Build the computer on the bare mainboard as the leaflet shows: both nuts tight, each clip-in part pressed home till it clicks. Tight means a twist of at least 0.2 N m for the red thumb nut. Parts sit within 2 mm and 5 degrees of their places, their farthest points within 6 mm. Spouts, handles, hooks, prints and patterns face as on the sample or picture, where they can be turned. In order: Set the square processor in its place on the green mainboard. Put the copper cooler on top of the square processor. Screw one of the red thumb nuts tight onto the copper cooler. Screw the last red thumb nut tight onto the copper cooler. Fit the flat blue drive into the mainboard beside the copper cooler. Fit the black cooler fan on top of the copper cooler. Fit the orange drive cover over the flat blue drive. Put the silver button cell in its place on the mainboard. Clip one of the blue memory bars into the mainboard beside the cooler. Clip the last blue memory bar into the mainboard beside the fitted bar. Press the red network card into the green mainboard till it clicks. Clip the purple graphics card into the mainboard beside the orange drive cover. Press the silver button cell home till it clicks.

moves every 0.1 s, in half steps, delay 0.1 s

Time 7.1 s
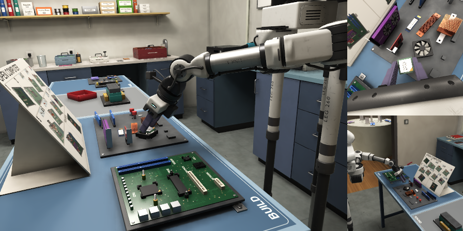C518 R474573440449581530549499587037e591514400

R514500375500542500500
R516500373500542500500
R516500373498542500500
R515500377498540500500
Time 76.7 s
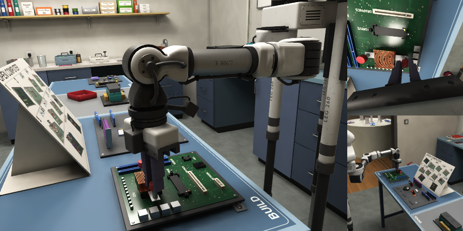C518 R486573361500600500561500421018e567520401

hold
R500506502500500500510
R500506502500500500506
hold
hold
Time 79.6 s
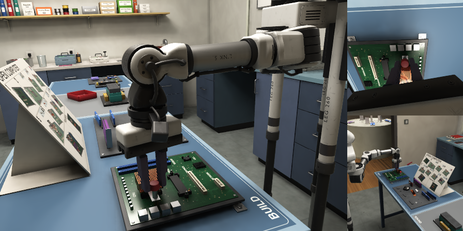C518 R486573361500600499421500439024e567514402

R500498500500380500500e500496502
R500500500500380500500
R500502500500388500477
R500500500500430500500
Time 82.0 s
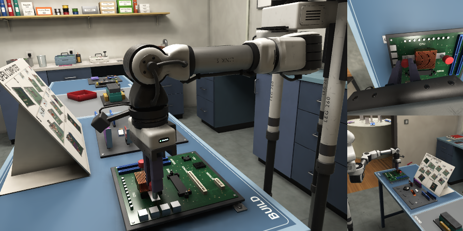C518 R486573361499600500463500593018e568517401

R498500502500620498500
R500500502500620500500
R500500502498620500500
R498500502498620500500
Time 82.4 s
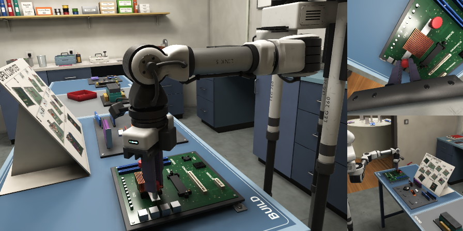C518 R486573361500600500558500581018e568518401

R498500502500622500500
R498500502500622500500
R498500502500620500500
R500500502500620500500
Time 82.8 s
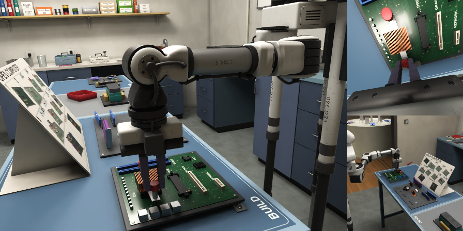C518 R486573361500600500599500516018e567519401

R500500502500620500500
R500500502500620500500
R501500504500612500500
R501500504500570500500
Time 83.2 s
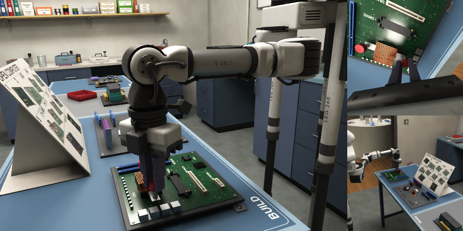C518 R486573361500600499574499433018e567519401

R500500502500526500500
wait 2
R500500502500500500510
R500500502500500500506
hold
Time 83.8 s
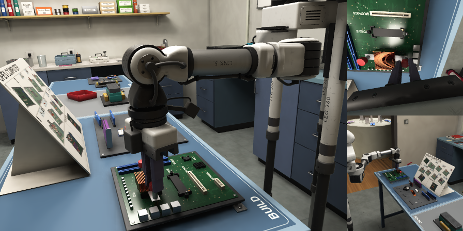C518 R486573361500600499558499419018e567520401

hold
R500500502
hold
R500500500500490500500
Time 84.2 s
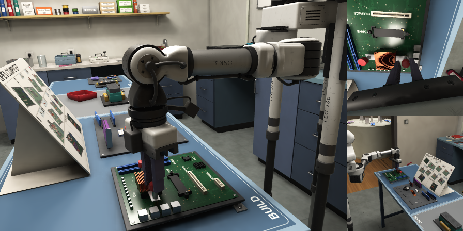C518 R486573361500600499558499419024e567520401

R500500500500450500500
R500500500500406500500
R500500500500384500500
R500500500500380500500
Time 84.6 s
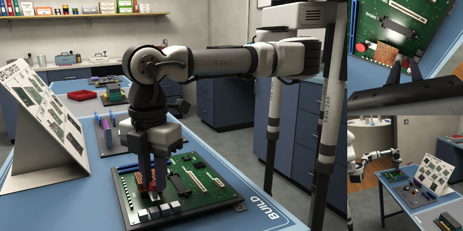C518 R486573361500600500589500454024e567519401

R500500498500380500500
R500500498500380500500e504504501
R500500500498380500500
R500500500498380500500
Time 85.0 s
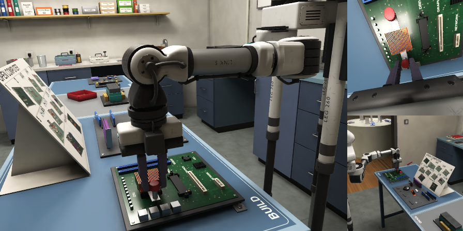C518 R486573361500600500586500551024e567519401

R500500500500378500500
R500500500500378500500
R500500500500380500500
R500500500500380500500
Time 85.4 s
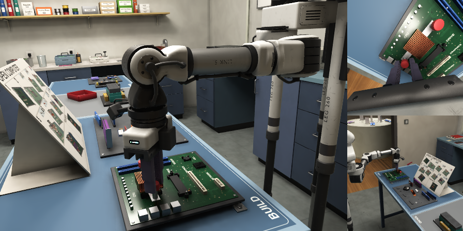C518 R486573361501600500524500597024e567518401

R500500500500380500500
R500500500498380500500
R500500500498380500500
R500500500500380500500
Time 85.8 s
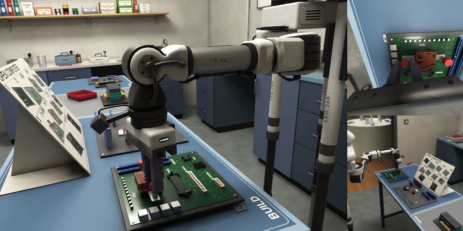C518 R486573361500600499439501579024e567517401

R500500500500380502500
R500500500500380500500
R500498500500380500500
R500498500500380500500
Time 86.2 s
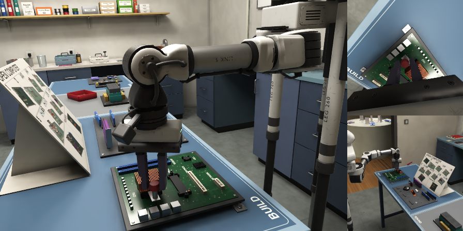C518 R486573361500600500400500502024e567516401

R500500500500380500500
R500500500500380500500
R500500500500380500500
R500500500500380500500
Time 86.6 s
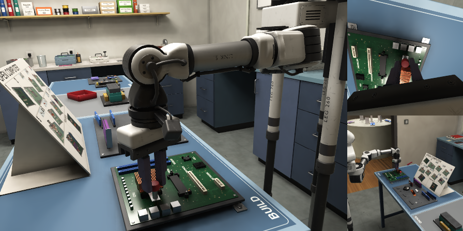C518 R486573361500600500436500423024e567514402

R500500500500380500500e498498500
R500500500500388500477
R500500500500430500500
R500500502500474500500
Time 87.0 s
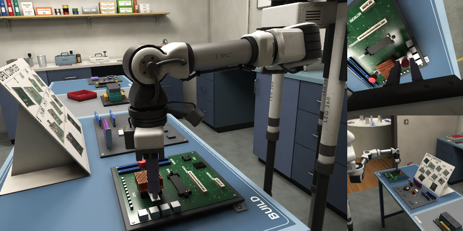C518 R486573361500600500513500401023e567513402

R498500502
R498500502500508500500
R498500502500550500500
R500500502500596500500
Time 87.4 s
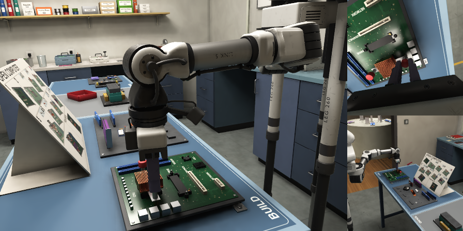C518 R486573361500600499512499401018e567512402

R500500502500618500500
R500500502500622500500
R498500502500624498500
R498500502500624498500
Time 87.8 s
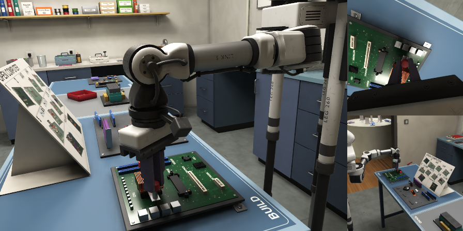C518 R486573361500600500434499425018e568514402

R500500502500622500500
R500500502500622500500
R500500502500622498500
R500500502500624498500
